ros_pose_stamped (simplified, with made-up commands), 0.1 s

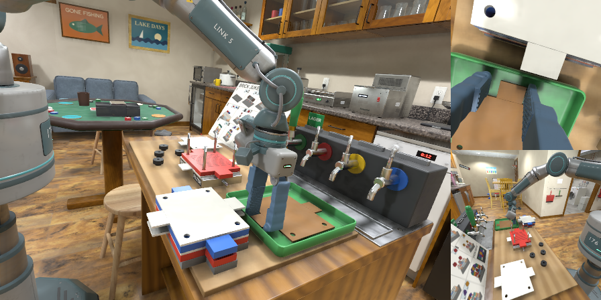R 535 -508 29, -6 0 -100, 7 100 0, 51. Camera 228 -828 295, 53 79 -30, 84 -53 10
pose: {position: {x: 0.5346, y: -0.5079, z: 0.0290}, orientation: {x: -0.034, y: -0.999, z: 0.000, w: 0.030}}
gripper: {position: 0.0510}

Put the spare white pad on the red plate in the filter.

pose: {position: {x: 0.5344, y: -0.5066, z: 0.0312}, orientation: {x: -0.034, y: -0.999, z: 0.000, w: 0.030}}
